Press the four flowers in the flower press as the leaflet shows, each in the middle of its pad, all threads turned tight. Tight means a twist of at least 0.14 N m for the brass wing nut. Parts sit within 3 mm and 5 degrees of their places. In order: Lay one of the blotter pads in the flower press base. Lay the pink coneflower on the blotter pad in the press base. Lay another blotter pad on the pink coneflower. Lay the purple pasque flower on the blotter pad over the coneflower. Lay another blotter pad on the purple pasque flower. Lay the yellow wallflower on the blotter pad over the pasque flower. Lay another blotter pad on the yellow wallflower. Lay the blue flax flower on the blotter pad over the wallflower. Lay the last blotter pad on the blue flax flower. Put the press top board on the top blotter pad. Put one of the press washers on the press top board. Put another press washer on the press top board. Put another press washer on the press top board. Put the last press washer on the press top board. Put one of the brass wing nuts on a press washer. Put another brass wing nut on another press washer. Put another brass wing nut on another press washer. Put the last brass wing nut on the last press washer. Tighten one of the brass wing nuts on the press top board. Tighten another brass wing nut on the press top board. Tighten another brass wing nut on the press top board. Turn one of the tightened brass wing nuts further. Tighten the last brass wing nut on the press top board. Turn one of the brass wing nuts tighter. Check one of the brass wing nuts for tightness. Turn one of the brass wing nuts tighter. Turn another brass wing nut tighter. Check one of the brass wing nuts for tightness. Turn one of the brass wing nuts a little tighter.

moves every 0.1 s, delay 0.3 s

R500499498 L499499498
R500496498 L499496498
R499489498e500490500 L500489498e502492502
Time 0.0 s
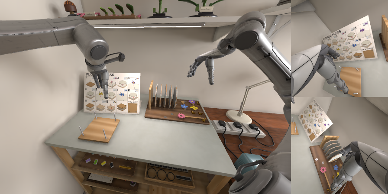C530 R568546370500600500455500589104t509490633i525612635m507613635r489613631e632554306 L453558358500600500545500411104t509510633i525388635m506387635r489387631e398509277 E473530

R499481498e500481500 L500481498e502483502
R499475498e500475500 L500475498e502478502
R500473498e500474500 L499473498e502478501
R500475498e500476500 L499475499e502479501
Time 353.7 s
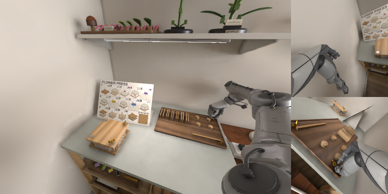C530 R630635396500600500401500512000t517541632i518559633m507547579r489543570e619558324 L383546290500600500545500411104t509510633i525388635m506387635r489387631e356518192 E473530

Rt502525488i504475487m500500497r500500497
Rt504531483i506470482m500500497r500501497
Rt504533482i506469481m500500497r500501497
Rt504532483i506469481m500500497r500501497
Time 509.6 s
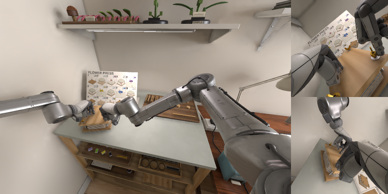C534 R440616357468593517417464542000t523548587i519551634m506547581r489543571e563556346 L414619374508593536481537409000t522453587i519449634m506453580r489457571e362544268 E483534

R496500510i499505502
R500500511
R504500511i499503501
R507500511i499502501
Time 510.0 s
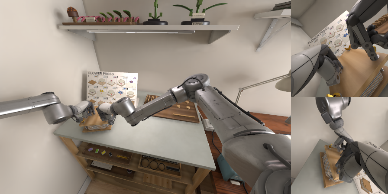C534 R436617359468593517417464542000t523548587i519549633m506547581r489543571e558556346 L414620375508593536481537409000t522452587i519448635m506453580r489457571e362545268 E483534

R510500509i499502501
R513500507 Li499500500
R514500503i499502501
R514500500
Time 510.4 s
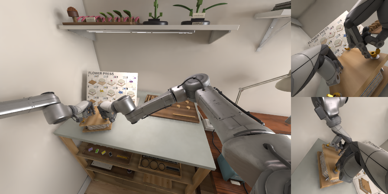C534 R436617363468593517417464542000t523548587i519550634m506547581r489543571e559556346 L414620375508593536481537409000t522452587i519448635m506453580r489457571e362545268 E483534

R512500496i500499500
R510499493
R506500491i501494498
R502500489i500495499
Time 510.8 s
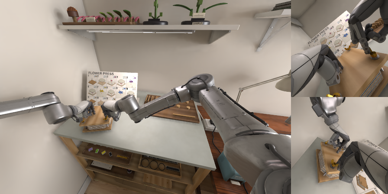C534 R441617364468593517417464542000t523548587i518557636m506547581r489543571e564556346 L414620374508593536481537409000t522452587i519448634m506453580r489457571e362545268 E483534

R497500488i501495498e497501500
R493500488i500497499e491499501
R489501488i500496499
R487500492i500501500
